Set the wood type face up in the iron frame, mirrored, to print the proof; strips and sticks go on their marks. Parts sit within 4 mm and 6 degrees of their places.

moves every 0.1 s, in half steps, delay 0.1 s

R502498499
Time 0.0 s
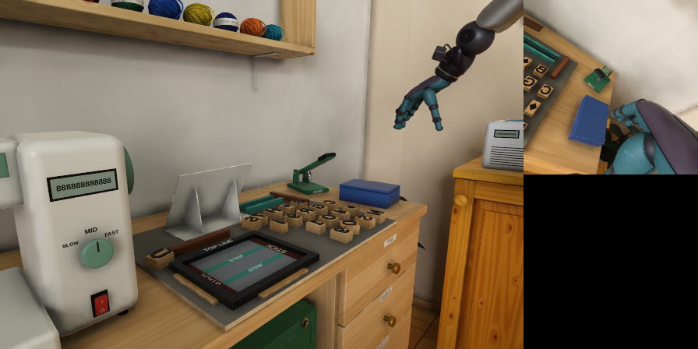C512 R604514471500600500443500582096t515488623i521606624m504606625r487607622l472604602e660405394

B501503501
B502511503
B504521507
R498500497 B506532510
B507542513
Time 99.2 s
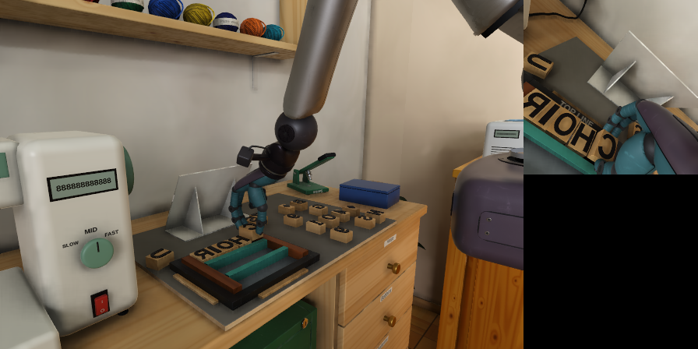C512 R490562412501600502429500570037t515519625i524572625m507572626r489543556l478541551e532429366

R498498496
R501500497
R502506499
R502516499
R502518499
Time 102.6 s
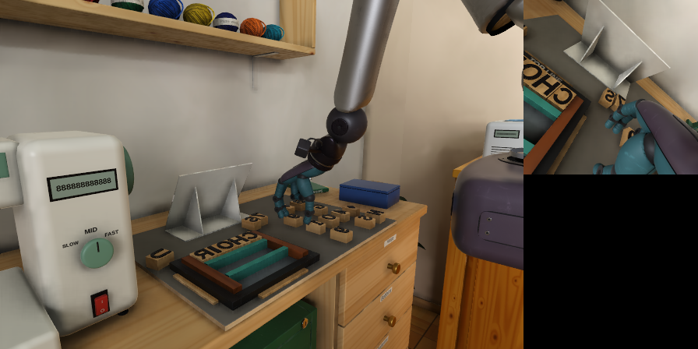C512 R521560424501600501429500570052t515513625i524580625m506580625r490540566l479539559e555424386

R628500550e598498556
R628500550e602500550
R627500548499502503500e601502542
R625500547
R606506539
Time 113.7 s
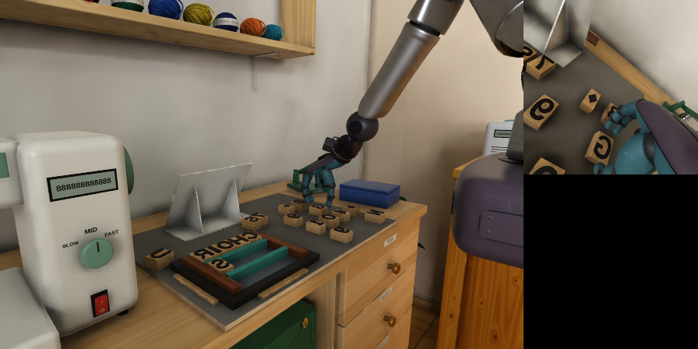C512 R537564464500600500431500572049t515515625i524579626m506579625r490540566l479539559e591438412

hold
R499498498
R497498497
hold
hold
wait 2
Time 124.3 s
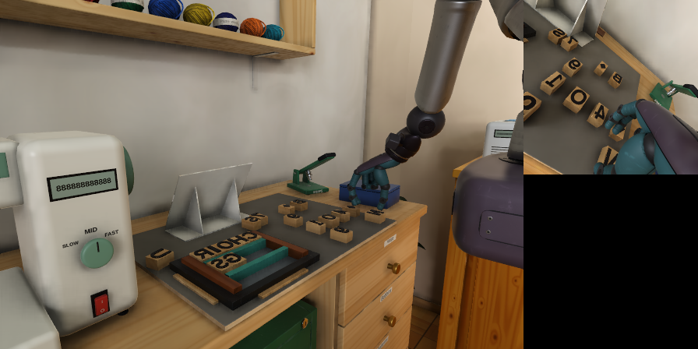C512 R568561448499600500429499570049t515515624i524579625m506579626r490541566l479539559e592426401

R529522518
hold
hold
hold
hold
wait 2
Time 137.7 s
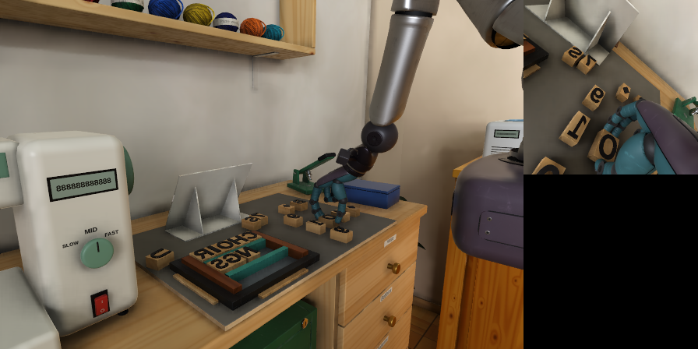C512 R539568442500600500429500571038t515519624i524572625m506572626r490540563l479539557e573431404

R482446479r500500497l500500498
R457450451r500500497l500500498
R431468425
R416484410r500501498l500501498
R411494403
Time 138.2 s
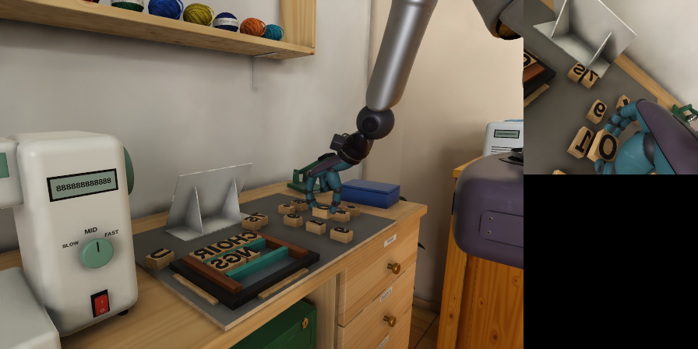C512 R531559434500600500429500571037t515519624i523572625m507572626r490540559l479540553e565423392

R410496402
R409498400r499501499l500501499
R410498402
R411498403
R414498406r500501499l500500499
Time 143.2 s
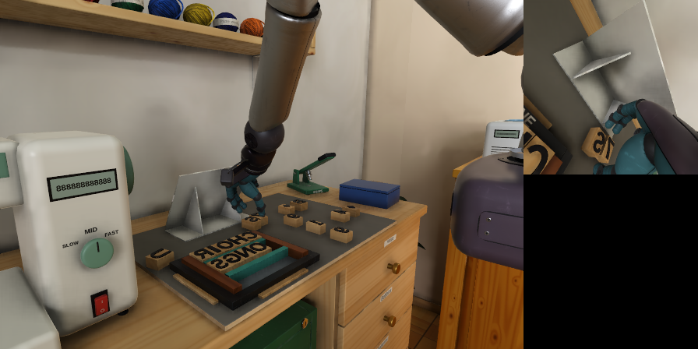C512 R490562437531589534425501566051t515514624i524580626m506580625r490541565l478539559e513448347

Rr500499501
R501500502
hold
hold
R504512498
R504524498
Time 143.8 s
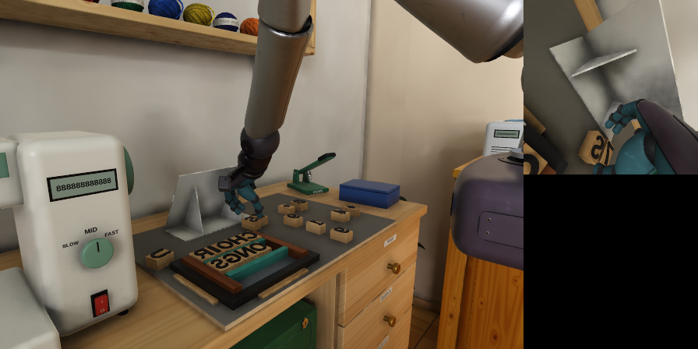C512 R489563439531588535425500566051t515514624i524580626m506580625r490540566l478539559e512451347

R504534498
R504532498500498500500
R504522498
hold
hold
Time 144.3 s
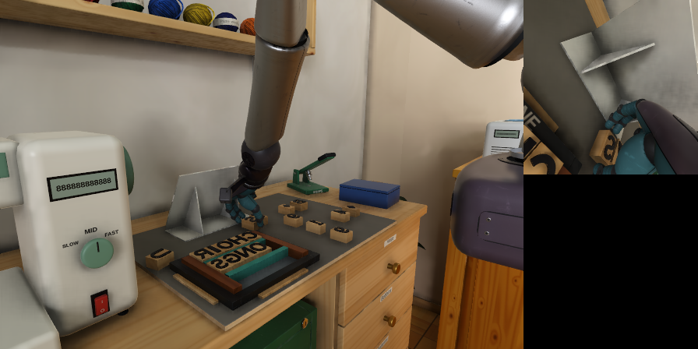C512 R489569438531588535424500565051t515514624i524580626m506580625r490540566l478539559e510455348

hold
Rt500505500i500495500m500495500
hold
Rt500505500i500495500m500495500
Rt500504500i500494500m500495500
Rt500504500i500494500m500495500
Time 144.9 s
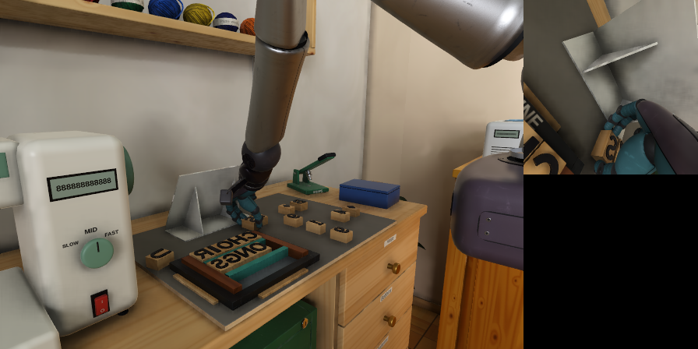C512 R489569438531588535424500565041t515518624i524575626m506574625r490540566l478539559e510455348

Rt500501500i500499500m500499500
Rt500506499i500498499m500499499r500500499
Rt501510498i499496499m500497499r500500497l501501498
R504496498t501512498i499495499m500495499
R512476493i499494499r500500497l501501497
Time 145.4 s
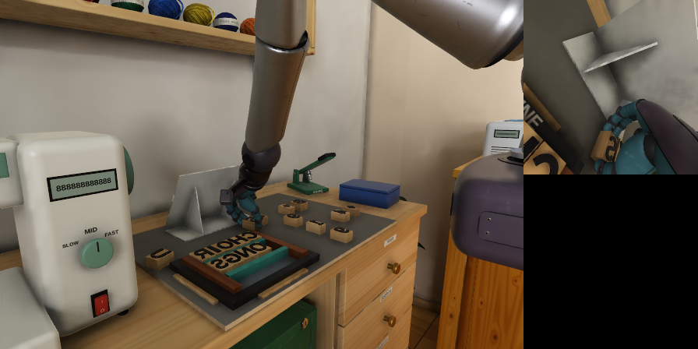C512 R489569438531588535424500565038t515520624i524573625m506573625r490540564l479539558e510454348

R522456484t501512498i500493499m500493498r500500497
R539442483500492500500r500500497l500500498
R549442488500480500500r500500497l500500498
R555460500500468500500
R552478510500460500500r500501497l500501498
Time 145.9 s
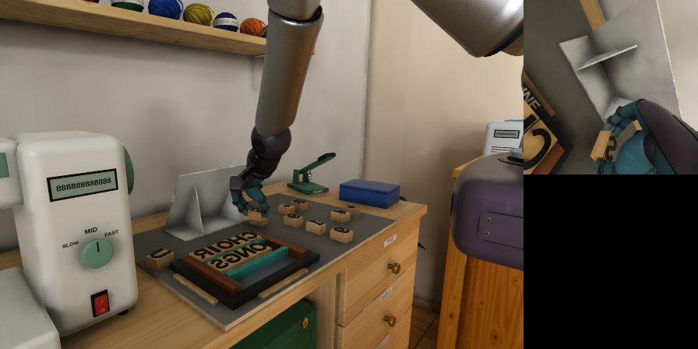C512 R496560436528588538420500560037t515520624i524572626m507572625r490540560l479540555e519440353

R548492516500456500500
R547496517498454501500l500501498e579460614
R547498519499454503500r499501498l500501498e582470609
R549498518499454503500
R552500519498454501500
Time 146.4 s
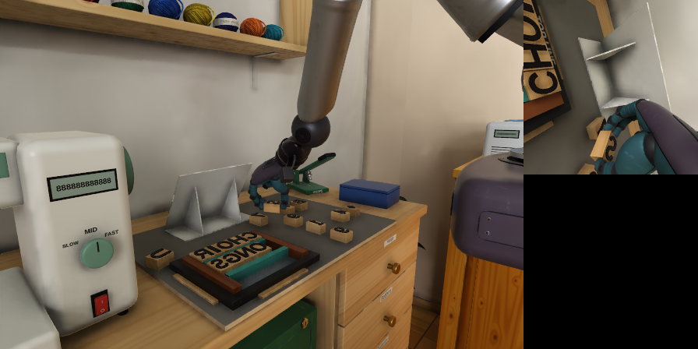C512 R505558440515588545405500531037t515520624i524572626m507572625r490541557l478542552e536431377

R550498520500452500500r500502499
R550500520500452500500
R550500520500452500500
R551500522498454501500
R551500522498454501500
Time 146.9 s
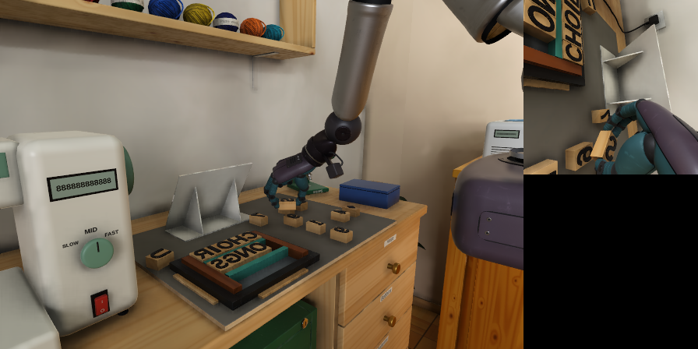C512 R515558444498588548400500496037t515520624i524572626m507572625r490543556l478542551e552430393

R550500520498454501500
R550500520500452500500
R552500519500452500500
R550500520499452498500
R550500520499454498500
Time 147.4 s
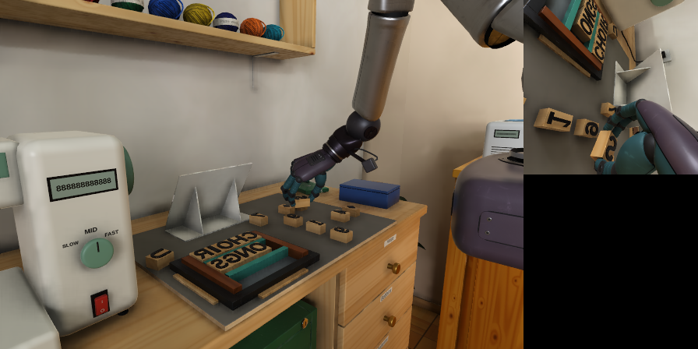C512 R524558449481588544408499462037t515520624i524572626m507572625r490543556l478542551e561433401

R550502520499454498500
R551506522500454500500
R546514521500456500500
R535532515500468500500
R521548508500480500500
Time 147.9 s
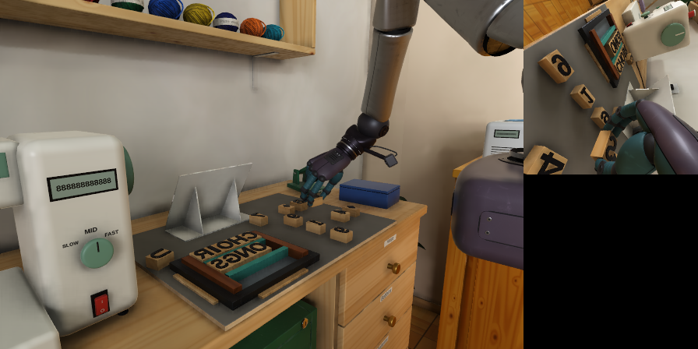C512 R534560453468588535426500433037t515520624i524572626m507572625r490543556l478542551e564440409

R510552502
R504544498
R499526498
hold
hold
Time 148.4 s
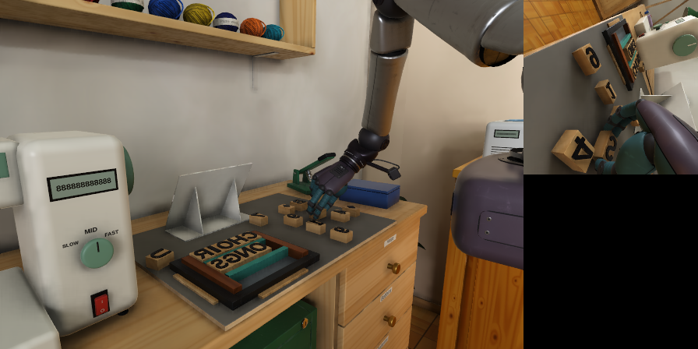C512 R536569454466588533430500429037t515520624i524572626m507572625r490543556l478542551e563447414

R502500499
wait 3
Rt502512498
R501500497
hold
hold
Rt501506499i499497499m500497499
R501498497t500501500i500501500m500500501
Rt500498500i500502500m500502500
Rt500496500i500504500m500504500
Rt500495500i500506500m500506499r500499502l500499501
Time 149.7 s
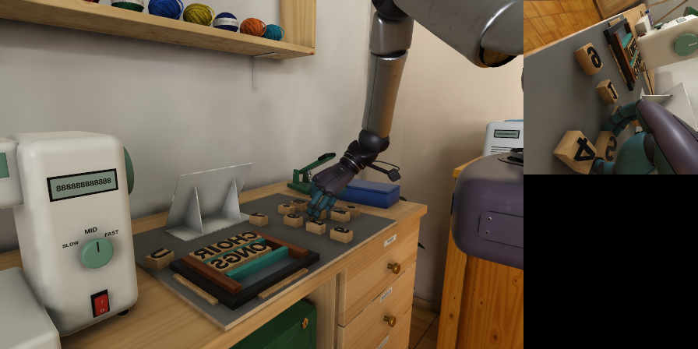C512 R536569454466588533430500429042t515517624i524575625m507575625r490543556l478542551e563447413

Rt500497500i500504500r500496503l500500503
Rt500499500r500499505l500499503
Rr500499504l501498506
Rr500501505
R500496500t500499500i500502500m499501501
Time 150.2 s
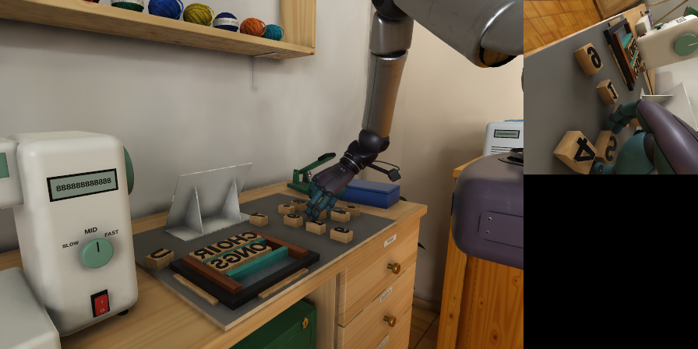C512 R536569454466588533430500429050t515514624i524579625m507579625r490541562l479539557e563447413

R500480500r500500502l500500502
R500464500497500499500r500500502
R500464500489500490500
R496474502481500480500r500500502
R495486504476500473500r500499501
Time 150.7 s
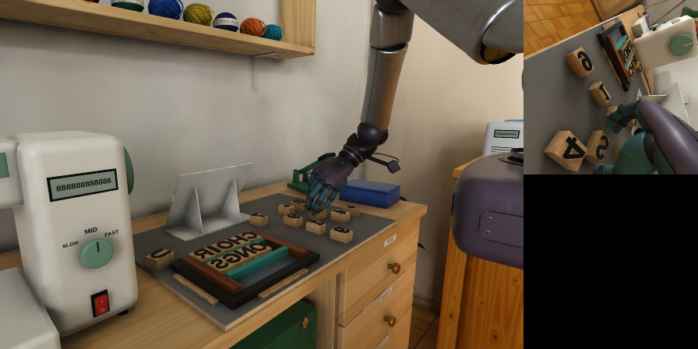C512 R536564454471591528430500429052t515514624i524580625m506580626r490541565l478539559e561444411

R494492507473500472500
R496496506472500471500
R496496506472500471500
R495498504472500471500
R495498504473502472500
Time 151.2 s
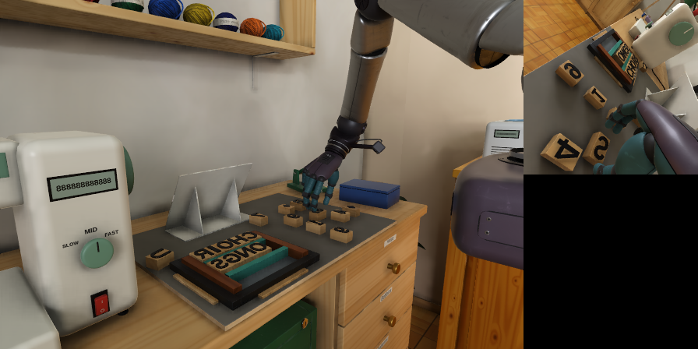C512 R535563455491599508430500429052t515514624i524580625m506580626r490540566l478539559e553450411

R495498504481516482500
R499498503490534491500
R500498500497566497500
R501498497498592501500e518454481
R501498497501610502500
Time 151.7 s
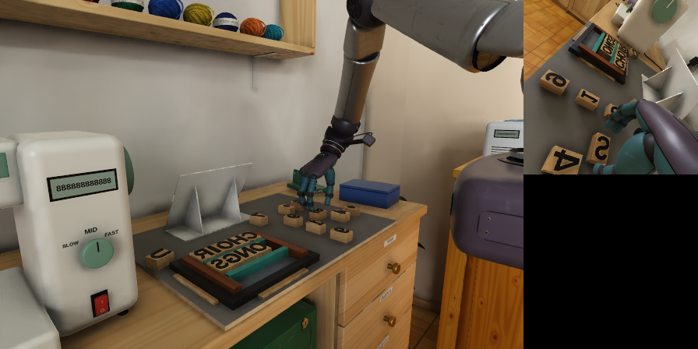C512 R535563455500600500410500456052t515514624i524580625m506580626r490540566l478539559e552449409

R502498499501616502500
R502498499500616500500
R502498499500616500500
R504498498500616500500
R503498497500618500500
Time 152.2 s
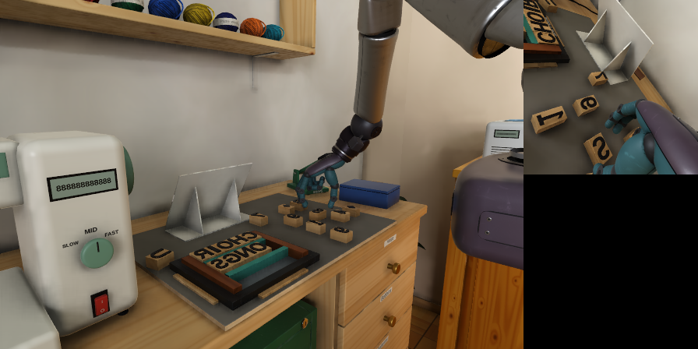C512 R535563456499600500408499540052t515514624i524580625m506580626r490540566l478539559e553438401

R503500497500618500500
R503500497499618498500e426490429
R503500497499616498500
R501498497499616498500
R499498498502616499500
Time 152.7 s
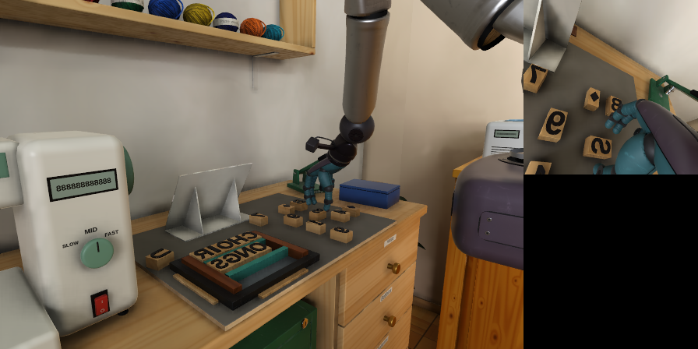C512 R535563455500600499473501596052t515514624i524580625m506580626r490540566l478539559e539435387

R499498498502618499500
R496498500502618499500
R494496501502614499500e414572426
R494496501502596499500
R496496502502574499500
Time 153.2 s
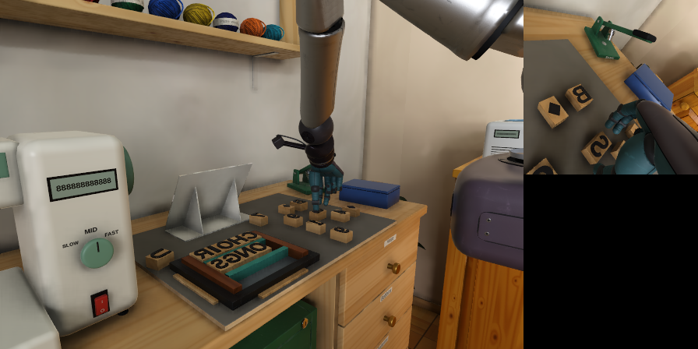C512 R535563455499600500555501583052t515514624i524580625m506580626r490540566l478539559e518448369

R498498501502544499500
hold
R500500500499506498500
hold
hold
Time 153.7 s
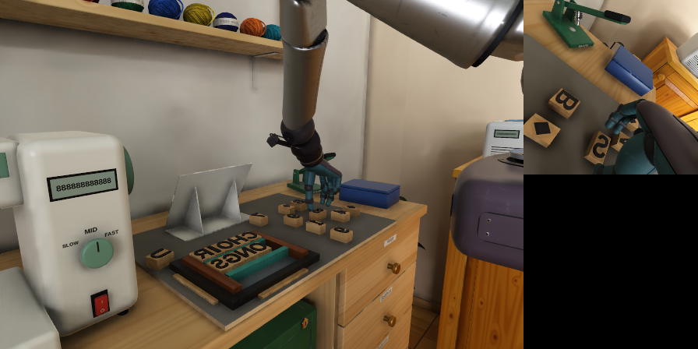C512 R535563455500600500571500571052t515514624i524580625m506580626r490540566l478539559e515452368

hold
R503508503
R502518506501502502500
R502524506
R502524504
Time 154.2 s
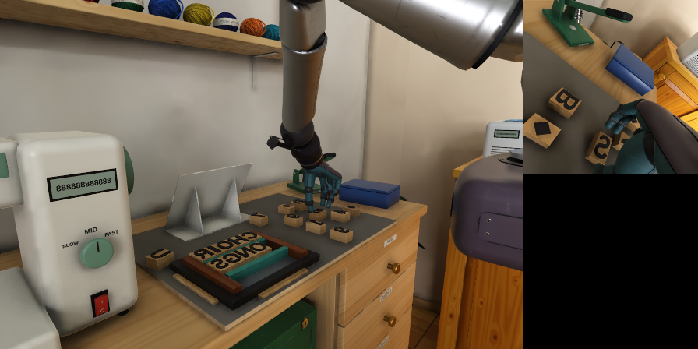C512 R535566456500600500571500570052t515514624i524580625m506580626r490540566l478539559e515454369

R503516501
R502508499500500500500
hold
hold
hold
Rt500505500i500495500m500494500
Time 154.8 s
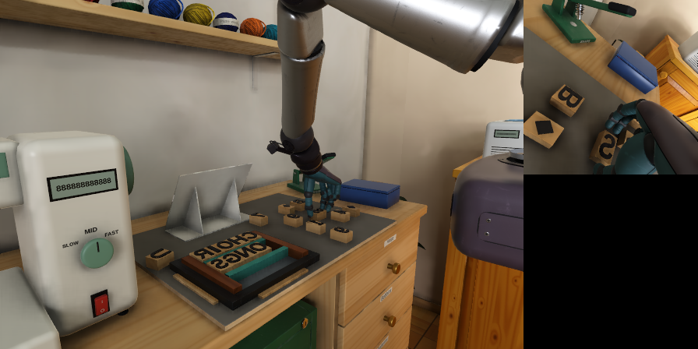C512 R535568456500600500571500570052t515514624i524580625m506580626r490540566l478539559e514455370

hold
Rt500505500i500495500m500494500
Rt500504500i500495500m500494500
Rt500504500i500495500m500494500
Rt500499500i500495500m500499499
